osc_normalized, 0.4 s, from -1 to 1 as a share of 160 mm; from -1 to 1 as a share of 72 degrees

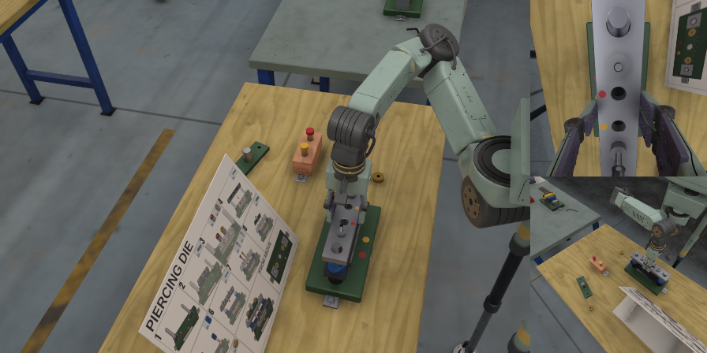R 517 55 139, 0 2 -100, 100 -1 0, 52. Base. Camera 392 777 1048, 27 -63 -73, -95 -30 -8

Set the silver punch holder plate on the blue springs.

[0.002, 0.003, -0.047, 0.001, -0.003, 0.000, -0.03, 0.000, 0.000, 0.000]
